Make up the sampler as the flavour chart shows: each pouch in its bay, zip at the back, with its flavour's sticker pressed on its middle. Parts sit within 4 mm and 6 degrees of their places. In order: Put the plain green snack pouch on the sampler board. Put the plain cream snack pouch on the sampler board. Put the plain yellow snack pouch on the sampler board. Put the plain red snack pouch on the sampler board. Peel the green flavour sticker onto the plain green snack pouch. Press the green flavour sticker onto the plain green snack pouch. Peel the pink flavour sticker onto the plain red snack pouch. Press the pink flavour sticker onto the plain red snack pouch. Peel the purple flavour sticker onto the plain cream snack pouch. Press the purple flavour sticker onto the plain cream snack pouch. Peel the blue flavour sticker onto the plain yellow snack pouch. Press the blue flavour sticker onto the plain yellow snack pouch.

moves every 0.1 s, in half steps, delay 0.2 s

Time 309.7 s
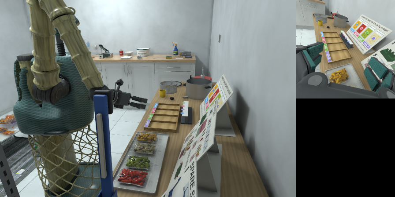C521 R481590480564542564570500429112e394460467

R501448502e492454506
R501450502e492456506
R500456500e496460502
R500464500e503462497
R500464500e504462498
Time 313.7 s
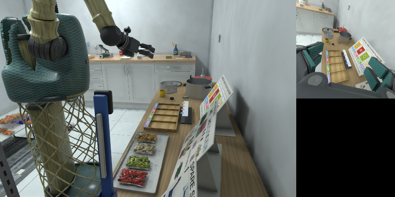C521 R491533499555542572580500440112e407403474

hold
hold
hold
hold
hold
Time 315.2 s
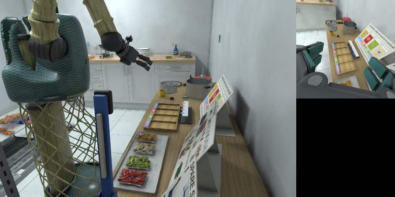C521 R486548495545557569577515438112e411406469

R460590459481510540500e533526467
R458596451477512539500e535530466
R459596444474514536500e535534466
R459594438472516534500e536536464
R461592429469518531500e538540461
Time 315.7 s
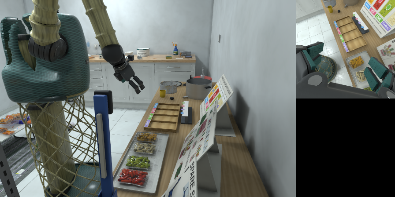C521 R476573484527580554562529427112e420413458

R466590424467520525500e538542461
R472586423465522517500e535546460
R480580421464522511500e535548460
R490574422466524505500e533550459
R500568426468524496500e531554459
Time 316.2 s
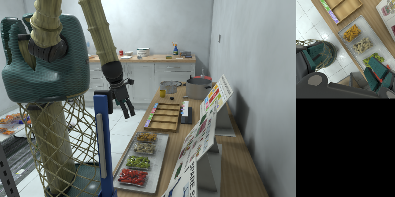C521 R467598463514596525541517410112e429426444

R504562429471524491500e526554458
R513552437475524484500e522554457
R519546444480524478500e520554458
R523540453485524473500e516556459
R525532461488522470500e512556458
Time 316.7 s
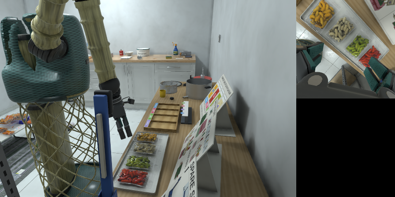C521 R469616444524597496519492402112e436441431

R525524469494520469500e508552461
R525518477498520468500e505550464
R525516483502518467500e503550464
R524510488504516468500e500546467
R521504493507512469500e498540469
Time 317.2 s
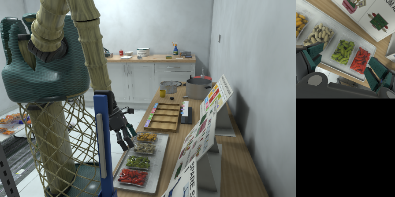C521 R476623434548586484495484401112e439455421

R516502498508510473500e497538474
R513500501508510475500e498532478
R511498501509508479500e497528480
R509496502508506483500e496522485
R505498503505504486500e499518488
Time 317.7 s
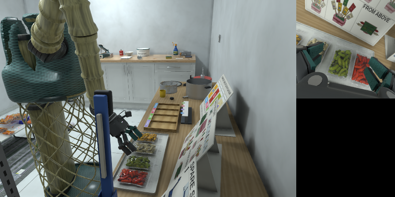C521 R481625433566573483481494402112e439466414

R500500502504502491500
R500498502e497506495
hold
hold
hold
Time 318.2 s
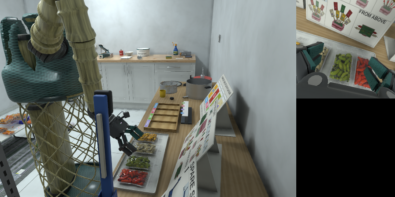C521 R482624433572568484478500402112e438470411

hold
R502504500500500500495e491508490
R505510497500500500484e482518478
R507520494500498500500e473532466
R508530492500498500486e461546452
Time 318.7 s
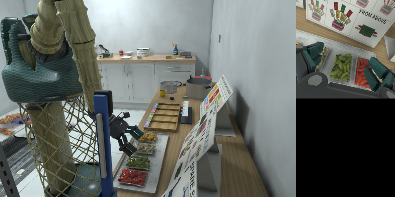C521 R482625433572568484478500402108e438470410

R510536491e456556447
R509542494500498500500e461562452
R503548497
R500548500
R500536502
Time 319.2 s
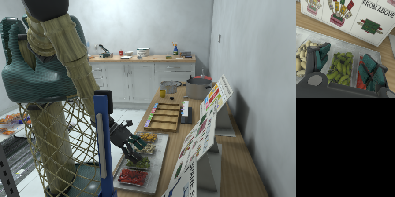C521 R485635431572568485480500402087e429483398

R500524502
R498510500
hold
R500498502
R500500502500500500460
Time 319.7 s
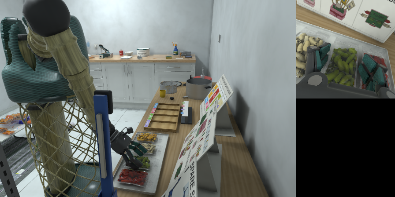C521 R485643431572568485480500402087e429493395

R500500502500500500460
R500498502500500500462
hold
hold
R498500500
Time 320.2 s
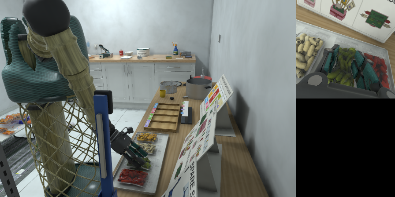C521 R485642431572568485480500402045e429493395

hold
hold
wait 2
R500492502
R500482502
R500466502e496466507
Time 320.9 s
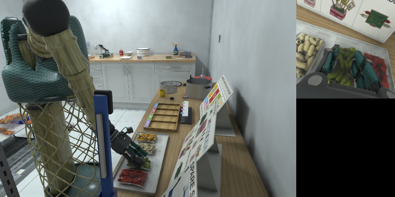C521 R485642431572568485480500402045e429493395

R501452506e495452512
R508448523e505452519
R513452544e522458528
R524462570e547474539
R535472594e569492550
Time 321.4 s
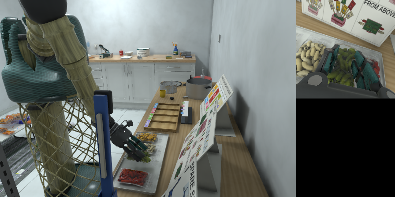C521 R485633433572568486480500402045e428483398

R539484612500502500500e588504560
R539490620e597512572
R538494624e597516578
R540496624e592516586
R540496622e587516591
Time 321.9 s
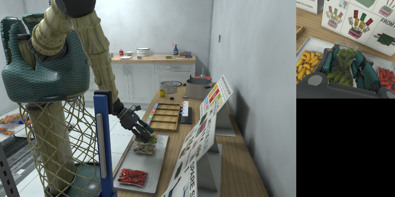C521 R494626459572568484479500402045e448481413

R540498622e582516595
R540500622e575520598
R540504622e570520602
R540504622502502500500e564518603
R542506621e556524603
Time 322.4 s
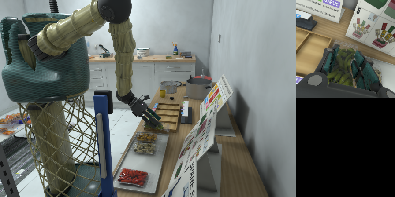C521 R505626492572568484479500402045e472485439

R540510622500500500500e550526605
R539510620e543526603
R534510609e535522586
R528510592e525522574
R521508565e516516554
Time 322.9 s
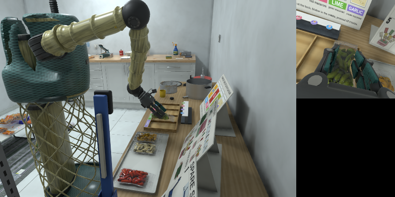C521 R516628526572567483477500403045e487491468

R512506538
R506502517
hold
hold
hold
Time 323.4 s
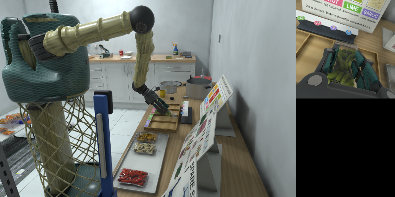C521 R521630542572567483478500403045e491495481

hold
R498504500
R497512503
R495522503
R495532503
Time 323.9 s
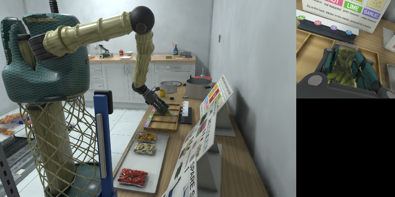C521 R521631542572567484478500402045e491496481

R497536503
R499534502
R498526500
R500516500500500500519
R500508500
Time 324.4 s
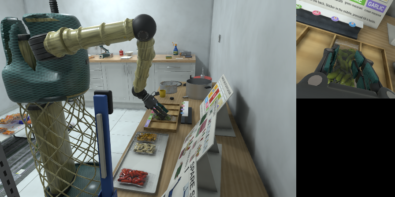C521 R520640543572568484478500402045e493503483

hold
hold
hold
hold
R498492500e500490506
R500482500500500500504
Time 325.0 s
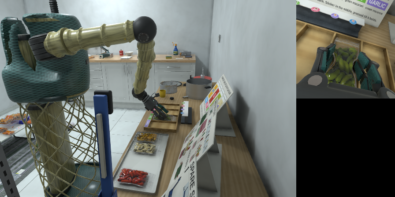C521 R521642542572567484478500402064e494506483

R500468500
R497456495500500500509
R491450473
R481454451500502500504
R472464425e475456436
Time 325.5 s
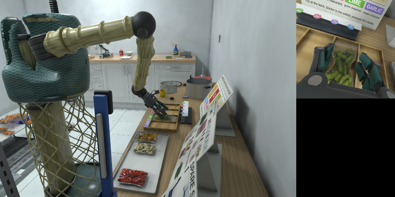C521 R520635542572567484478500402073e492500482

R465474404500500500503e468464424
R459482391e462470407
R453488382500500500503e455476398
R453494380e451480399
R453498382e445486398
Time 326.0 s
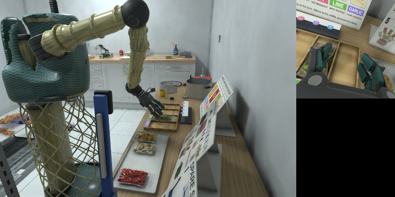C521 R512626520572568484478500403080e484489462

R455500381e436490397
R455504380e430492398
R455508380e428490405
R456510383499502502503
R459512397499502502503
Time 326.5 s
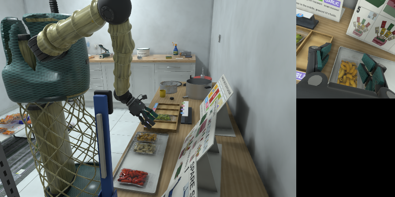C521 R499626487572568484478501402084e468485433

R465510412e437498438
R475508436e457496460
R486506462e473500476
R494502485e489500490
hold
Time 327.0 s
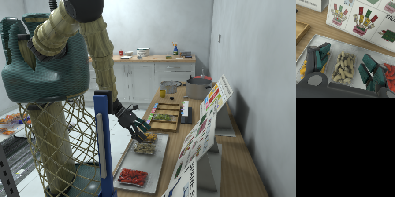C521 R489628460571568484478501403087e450484413

R500500500
R500500500
hold
R502506501
R504516501
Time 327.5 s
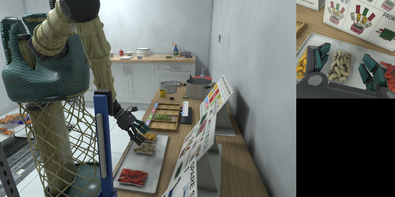C521 R488629458571568483477500403087e448484411

R508528500500502500500
R510540499500504500500e522540507
R506546499e525544508
R502544501e520544505
R500532500e510534499
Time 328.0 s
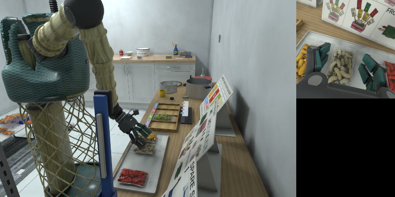C521 R490635458571568482476500403087e451490412

R498520500e506522500
R498508500
R499502502
hold
R500500502500500500460
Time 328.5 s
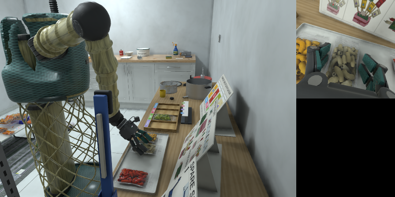C521 R490643458571568482475500403087e454497413

R500500500500500500460
R500500500500500500460
hold
hold
hold
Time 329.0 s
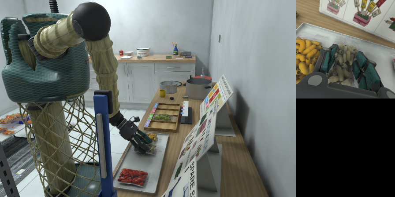C521 R490643458571568482475500403045e454497413

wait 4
R500492502
R500482502
R500468500
R500458502e488460503
R504450515
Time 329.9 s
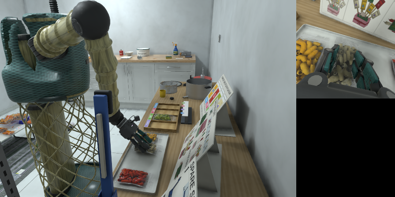C521 R491641458571568482476500403045e454496412

R512448532
R523458556
R532470576e550482557
R540480593500498500500e565494576
R543488605e571500585
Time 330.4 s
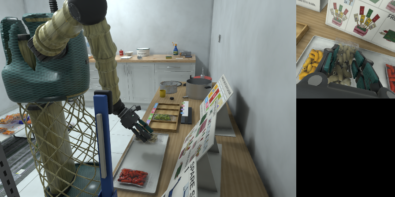C521 R493629465571568482476500403045e454485416

R542496609500498500500e570510587
R543500611e567518590
R542508609500498500500e563520591
R542512607e558520590
R539512595e548522581
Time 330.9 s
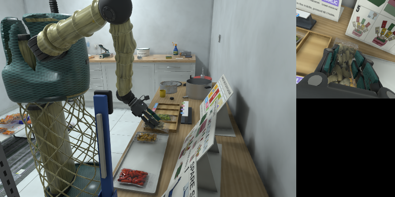C521 R505627492571568483476500403045e472486439

R533512580e536520567
R523512556502498500500e524514545
R513508536
R506502515
R499500504500498500500
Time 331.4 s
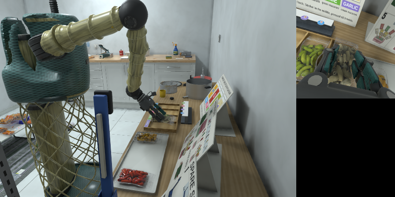C521 R514630516571568483477500403045e484491460

hold
hold
hold
hold
R500506500
R500514500
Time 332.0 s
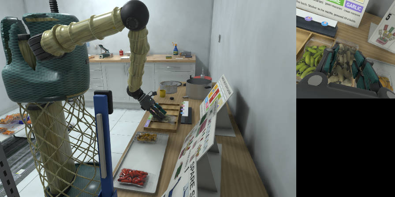C521 R515631518571568484478500402045e485492462

R502524500500498500500
R502532500
R500536500
R500536500
R500526500
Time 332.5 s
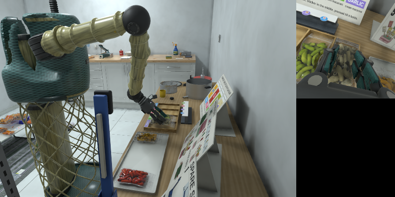C521 R515637518571568485479500402045e486496462

R500516500500500500519
R498506500e502506508
Re502500508
R500500502
hold
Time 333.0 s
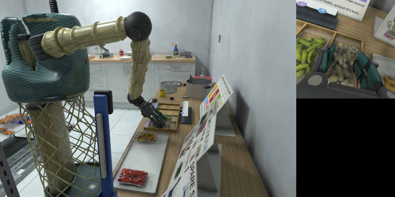C521 R515642518571568485479500402065e488502463

hold
hold
R498492500
R500484500500500500503
R500470500
R497458497500500500508
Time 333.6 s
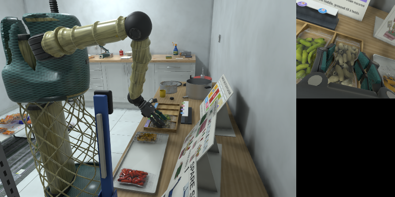C521 R515641518571568485479500402064e488501463

R487450483
R477450467500500498505e476452469
R461460444e470460454
R448472427500502498504e462474433
R438488413e457490422
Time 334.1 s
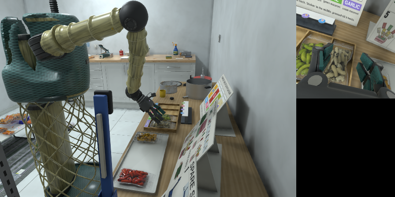C521 R512630514572568485479500402078e484491458

R433500408e455502421
R439506415500502498500e459508428
R449512429
R464512449
R477508469498502500500
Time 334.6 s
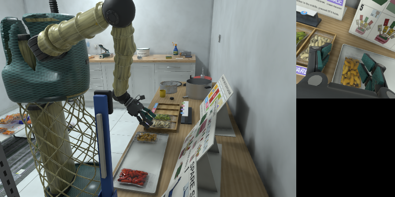C521 R496627491572567484478501402082e472488437

R488504486
hold
hold
hold
R504506501500498500500
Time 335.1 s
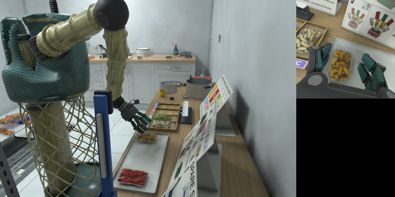C521 R490629483572567483477500403082e468490430

R508514500500496500500
R510528499500496500500e513518509
R508538500500496500500
R508542500
R502542501500498500500
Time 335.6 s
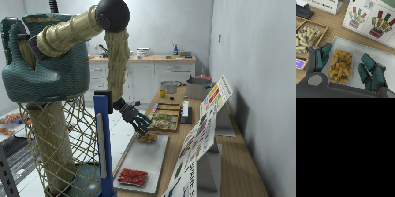C521 R492633483573567485479500402082e469493431

R500532500
R500520502
R500510502
hold
hold
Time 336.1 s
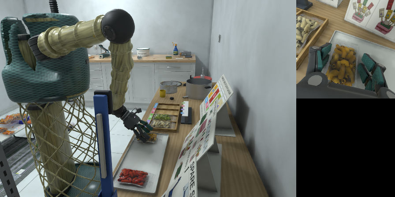C521 R493642483573567486481500402082e472502432

R498498500500500500463
hold
hold
hold
hold
R500500502500500500497
